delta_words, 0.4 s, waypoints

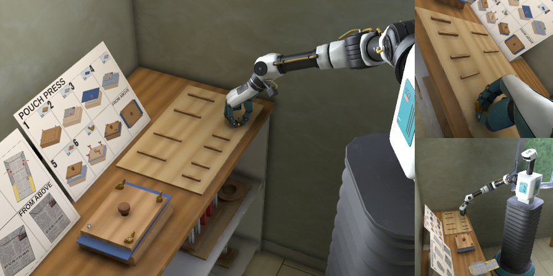R 83 1198 1538, 0 100 0, -99 0 -11, 7, tips 15 34 124, 24 56 125, 6 55 125, -10 40 61, -21 40 55. Base. Camera 2001, -1 63 77, 100 1 0

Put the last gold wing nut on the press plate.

R up 9 tipaway 0 close 7t502514496i499494498m500495497r500501496l500500498 B500500500
